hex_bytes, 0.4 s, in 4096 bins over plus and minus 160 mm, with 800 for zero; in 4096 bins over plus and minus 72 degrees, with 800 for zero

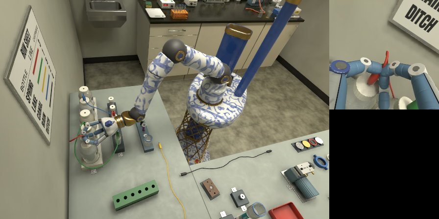R -256 697 424, -86 11 -50, -50 1 86, 0, tips 0 -12 132, 0 0 132, -10 5 131. Base. Camera 1706, 10 74 66, 99 -13 0

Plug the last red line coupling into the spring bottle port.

76E802812800800800DB78008C475472D7846C28EA7816EE800800800
